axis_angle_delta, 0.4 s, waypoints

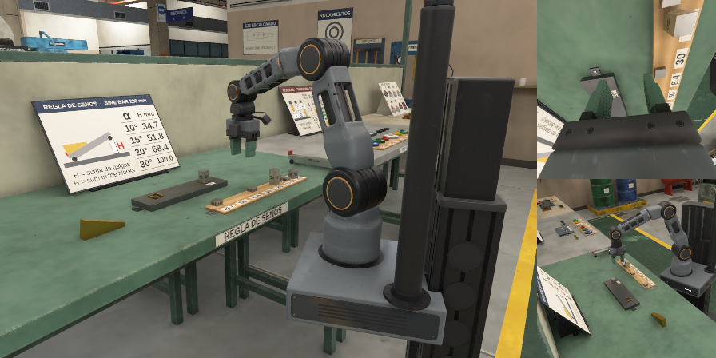R 424 -251 113, 1 0 -100, -93 36 -1, 50. Base. Camera 27 886 363, 25 -93 -27, -96 -26 0

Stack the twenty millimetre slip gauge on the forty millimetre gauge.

position: -8.2 -4.4 -0.7; rotation: -0.44 0.88 -0.18 0.3
base: 0.0 0.0 0.0
